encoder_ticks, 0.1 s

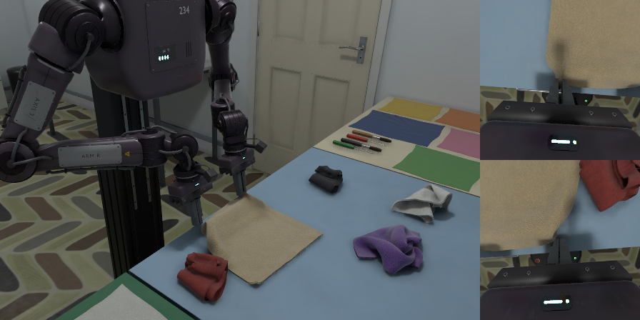R joints -14 33 -50 125 3 -84 54, 261 -77 827, 19 0 -98, 0 -100 0, 1. L joints -25 32 -41 127 18 -80 33, 261 116 827, 18 0 -98, 0 -100 0, 5. Torso joints 805. Base. Camera 852 -688 1425, -53 72 -45, 80 60 2
1891,2422,1475,3466,2087,1087,2666,1,1767,2416,1578,3498,2250,1132,2423,5,805,0,0,2048

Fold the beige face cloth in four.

1886,2429,1467,3468,2090,1089,2672,6,1764,2425,1570,3499,2254,1136,2429,6,805,0,0,2048
